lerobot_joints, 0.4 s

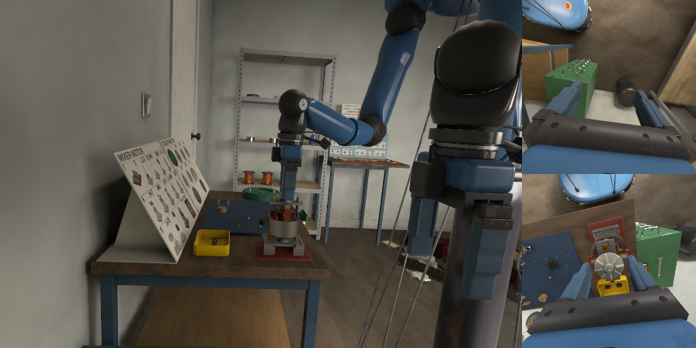R joints -32 14 93 0 -107 34, 451 16 168, 0 0 -100, 3 100 0, 65. L joints 48 9 106 0 -115 -48, 345 510 201, 0 0 -100, 0 100 0, 94. Torso joints 834. Base. Camera 589 848 350, -8 -98 -16, -100 7 6
{"right_j1.pos": -31.9, "right_j2.pos": 13.7, "right_j3.pos": 93.2, "right_j4.pos": 0.1, "right_j5.pos": -106.8, "right_j6.pos": 33.5, "right_grip.pos": 69, "left_j1.pos": 48.0, "left_j2.pos": 8.9, "left_j3.pos": 105.9, "left_j4.pos": 0.0, "left_j5.pos": -114.7, "left_j6.pos": -48.0, "left_grip.pos": 100, "t1.pos": 833.8, "forward.pos": 0.0, "left.pos": 0.0, "turn_left.pos": 0.0}

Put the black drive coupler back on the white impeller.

{"right_j1.pos": -30.6, "right_j2.pos": 14.1, "right_j3.pos": 97.4, "right_j4.pos": -0.3, "right_j5.pos": -111.5, "right_j6.pos": 32.1, "right_grip.pos": 47, "left_j1.pos": 48.0, "left_j2.pos": 8.8, "left_j3.pos": 106.0, "left_j4.pos": -0.1, "left_j5.pos": -114.7, "left_j6.pos": -48.0, "left_grip.pos": 100, "t1.pos": 833.8, "forward.pos": 0.0, "left.pos": -0.1, "turn_left.pos": 0.0}
